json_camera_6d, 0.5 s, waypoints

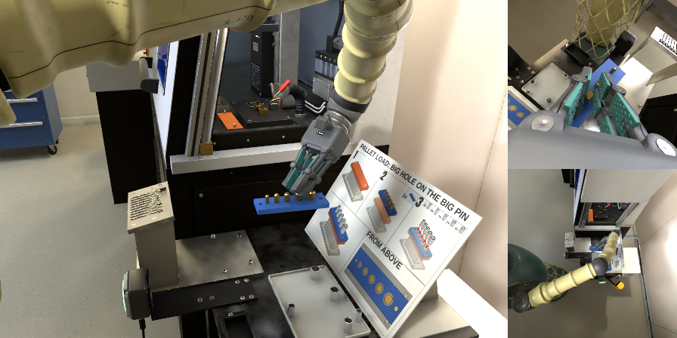R 94 35 849, -53 84 -13, -66 -31 69, 15. Camera 630, 0 -91 -41
{"arm": {"position": [0.094, 0.035, 0.849], "rotation": [-0.539, -0.449, -0.713, -0.657, -0.305, 0.689], "gripper": 0.015}}

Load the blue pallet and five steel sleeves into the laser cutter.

{"arm": {"position": [0.086, -0.041, 0.872], "rotation": [-0.703, -0.597, -0.386, -0.156, -0.400, 0.903], "gripper": 0.007}}
